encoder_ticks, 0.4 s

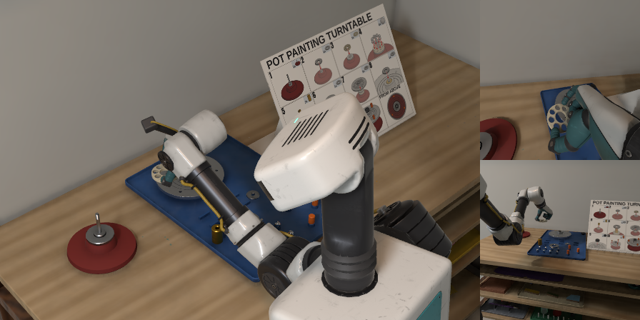R joints 45 8 84 -5 -82 50, 670 -312 859, 26 26 -93, 69 -72 -1, 33, tips 17 15 110, 17 80 110, 6 45 63, -10 43 57, -22 41 51. Torso joints 245. Base. Camera -288 613 1930, 49 -61 -62, -78 -63 0
2564,2136,3001,1986,1116,2614,33,17,15,110,17,80,110,6,45,63,-10,43,57,-22,41,51,245,0,0,2048

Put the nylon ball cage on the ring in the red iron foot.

2594,2005,2959,1927,1145,2539,18,18,40,101,20,54,100,6,45,64,-10,43,57,-22,41,51,245,0,0,2048
